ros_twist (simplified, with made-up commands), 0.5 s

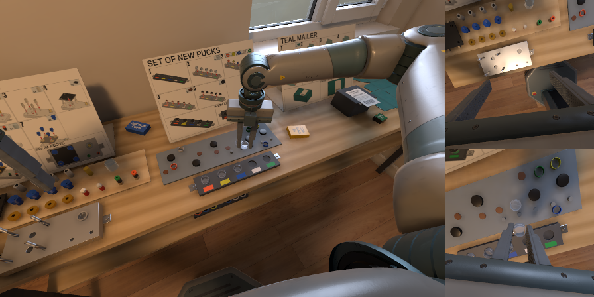R 526 -225 825, 1 0 -100, -34 -94 0, 27. L 388 296 1014, 0 0 -100, 0 -100 0, 128. Camera 129 -23 1311, 62 -19 -76, -29 -96 0

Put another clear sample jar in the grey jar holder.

right_twist: {linear: {x: -0.067, y: -0.017, z: -0.055}, angular: {x: 0.00, y: 0.00, z: 0.00}}
right_gripper: {position: 0.017}
left_twist: {linear: {x: 0.000, y: -0.001, z: 0.000}, angular: {x: 0.00, y: 0.00, z: 0.00}}
left_gripper: {position: 0.128}
